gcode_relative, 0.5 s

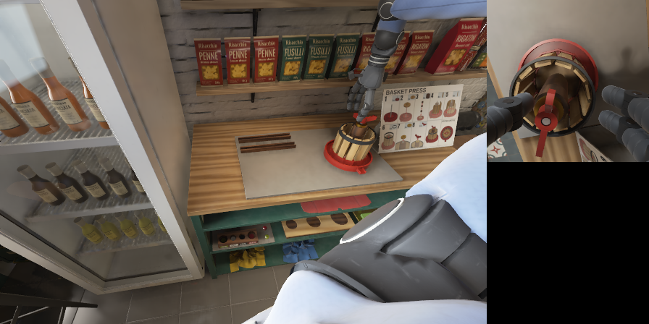R 458 -858 241, -1 0 -100, 74 -68 0, 74, tips 0 -49 176, 15 47 178, -15 48 178. Base. Camera 121 -57 638, 60 -41 -68, -57 -82 0

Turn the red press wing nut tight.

G91 G1 X30.6 Y-36.8 Z0.8 A0.0 B0.3 C26.7 S74.0
M100 (thumb) 0.0 0.5 1.1
M100 (base) -0.1 0.1 -0.1
